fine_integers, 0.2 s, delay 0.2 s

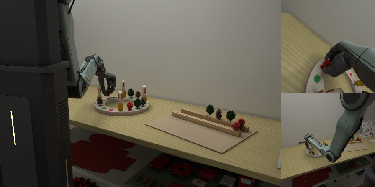R 712 70 66, 16 -3 -99, 96 -22 16, 26, tips 19 34 149, 31 79 150, 8 79 150, -14 51 67. Base. Camera -813 -559 506, 93 26 -26, 27 -96 1
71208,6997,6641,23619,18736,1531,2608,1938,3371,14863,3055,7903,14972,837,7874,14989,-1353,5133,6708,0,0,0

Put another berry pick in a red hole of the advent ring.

71223,7005,5603,23619,18736,1523,1139,1988,3821,14763,3055,7703,14922,837,7624,14889,-1349,5094,6730,1,0,-2
